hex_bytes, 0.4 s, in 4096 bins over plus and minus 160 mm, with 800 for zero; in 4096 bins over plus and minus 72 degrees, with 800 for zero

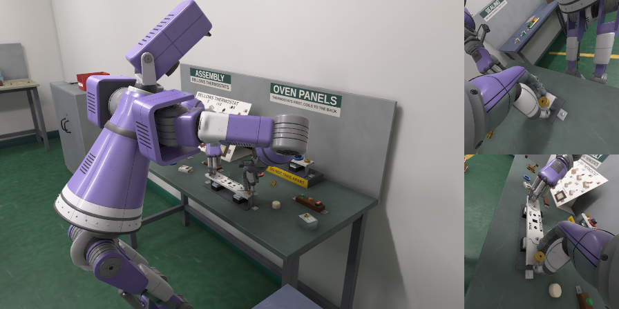R 66 622 1183, 0 100 0, -25 0 97, 32, tips 15 23 124, 24 69 125, 6 70 125, -10 40 66. L -90 622 1370, 0 100 0, -17 0 99, 32, tips 14 -23 125, 24 -70 126, 7 -70 125, -10 -41 65. Base. Camera 1493, 0 37 93, 100 0 0

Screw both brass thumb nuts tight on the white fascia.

7F98037FD8047FC560AB68008008008008008008008008008008008007FF7FD8007FE7FA559AA7800800800800800800800800800800800800800800800
